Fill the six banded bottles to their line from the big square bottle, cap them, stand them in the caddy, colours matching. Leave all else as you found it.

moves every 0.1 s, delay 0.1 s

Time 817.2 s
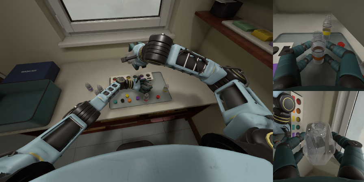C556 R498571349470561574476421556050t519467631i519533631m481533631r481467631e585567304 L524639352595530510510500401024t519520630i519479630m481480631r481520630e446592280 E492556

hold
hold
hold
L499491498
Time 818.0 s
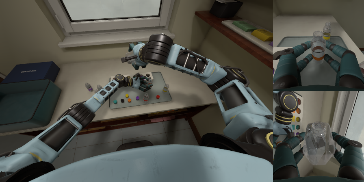C556 R498571349470561574476421556050t519467631i519533631m481533631r481467631e585567304 L523630352594531512513500401024t519520630i519479630m481480631r481520630e440594279 E492556

L454454476498476504500e410494473
R499502498502500498500 L448460472498470503500
R499509498503500497500 L449465470499469501500
R500515499504500495500 L453467471499470500500
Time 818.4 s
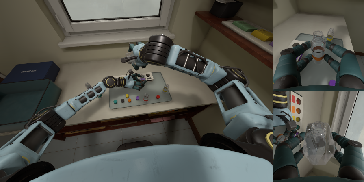C556 R498572349471561574476420555050t519467631i519533631m481533631r481467631e585567304 L507616347585537538541500409024t519520630i519479630m481480631r481520630e411593272 E492556

R501519499506500494500 L454467473500471499500
R501521499507500493500 L453468478501473499500
R501519498506500494500 L459471485501478500500
R500516498504500496500 L470475493501485500500
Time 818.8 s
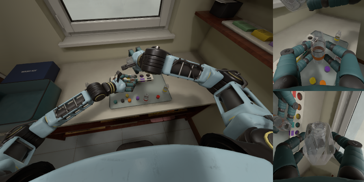C556 R499578349475557578470419550050t519467631i519533631m481533631r481467631e585569303 L491606338569537563568499426024t519520630i519479630m481480631r481520630e396594257 E492556

L486479501
R501504499501500499500 L499484507501496500500
L504490507
hold
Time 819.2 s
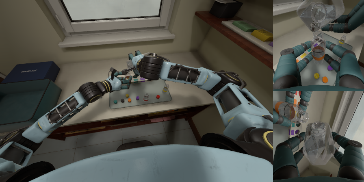C556 R503586350476556579468419548050t519467631i519533631m481533631r481467631e589575303 L491603340562537569575500433024t519520630i519479630m481480631r481520630e399598253 E492556

hold
hold
hold
hold
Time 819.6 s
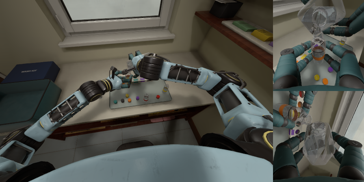C556 R503586350476556579468419548050t519467631i519533631m481533631r481467631e589575303 L491602340562537570575500434024t519520630i519479630m481480631r481520630e400599254 E492556

L501499499
hold
hold
hold
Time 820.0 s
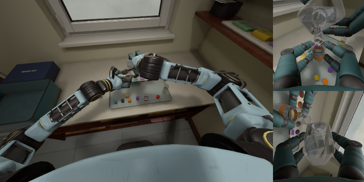C556 R499582349476556579468419548050t519467631i519533631m481533631r481467631e585571303 L487598340562537570575500434024t519520630i519479630m481480631r481520630e396595253 E492556

hold
hold
hold
hold
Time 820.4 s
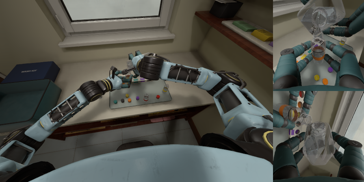C556 R499582349476556579468419548050t519467631i519533631m481533631r481467631e585571303 L487598340562537570575500434024t519520630i519479630m481480631r481520630e396595253 E492556

hold
hold
hold
hold
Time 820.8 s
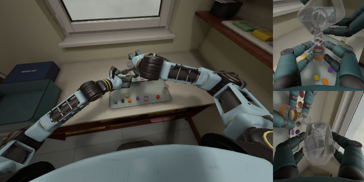C556 R499582349476556579468419548050t519467631i519533631m481533631r481467631e585571303 L487598340562537570575500434024t519520630i519479630m481480631r481520630e396595253 E492556

hold
hold
R499501498503500497500
R498503498505500495500
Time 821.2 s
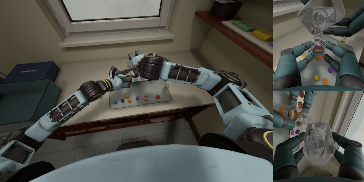C556 R499582349476556579468419548050t519467631i519533631m481533631r481467631e585571303 L487598340562537570575500434024t519520630i519479630m481480631r481520630e396595253 E492556

R499502499506500494500
R500499500506500494500
R501498499
hold
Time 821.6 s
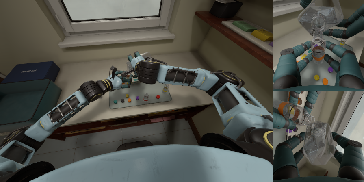C556 R498583350480553583462418543050t519467631i519533631m481533631r481467631e584571303 L487598340562537570575500434024t519520630i519479630m481480631r481520630e396595253 E492556

R501499498501500499500
Lt500485495m500525489r500475490
hold
R500498499
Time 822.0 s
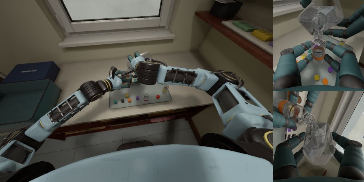C556 R503586350480552583461418542050t519467631i519533631m481533631r481467631e588575304 L491602340562537570575500434024t519520630i519479630m481480631r481520630e400599254 E492556

hold
hold
R500499498501500499500
hold
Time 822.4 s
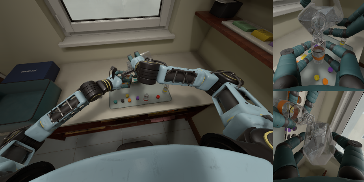C556 R499582350481552583461418542050t519467631i519533631m481533631r481467631e584571303 L487598340562537570575500434024t519520630i519479630m481480631r481520630e396595253 E492556

hold
hold
hold
hold
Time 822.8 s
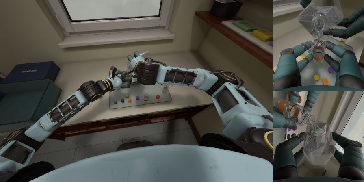C556 R499583350481552583461418542050t519467631i519533631m481533631r481467631e583571304 L487598340562537570575500434024t519520630i519479630m481480631r481520630e396595253 E492556

R500498499
hold
hold
R501498498501500500500
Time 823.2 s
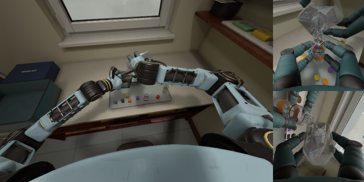C556 R498582350481552583461418542050t519467631i519533631m481533631r481467631e583571304 L487598340562537570575500434024t519520630i519479630m481480631r481520630e396595253 E492556

hold
hold
R500499499
hold
